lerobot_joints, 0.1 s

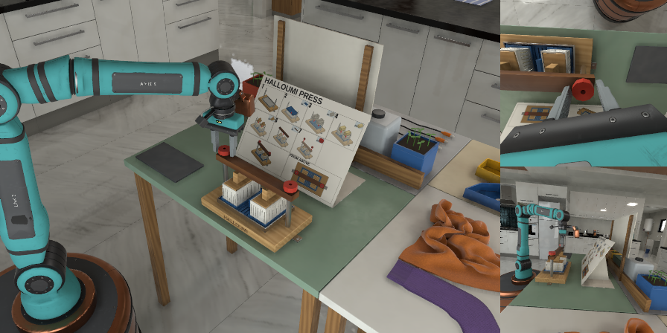R joints 10 0 98 0 82 -47, 648 -101 175, 0 0 -100, -61 80 0, 46. Camera 242 -1135 913, 35 73 -59, 90 -43 0
{"j1.pos": 9.8, "j2.pos": -0.1, "j3.pos": 98.3, "j4.pos": 0.0, "j5.pos": 81.7, "j6.pos": -47.1, "grip.pos": 42}

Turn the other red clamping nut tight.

{"j1.pos": 9.8, "j2.pos": -0.1, "j3.pos": 98.3, "j4.pos": 0.0, "j5.pos": 81.8, "j6.pos": -72.5, "grip.pos": 42}
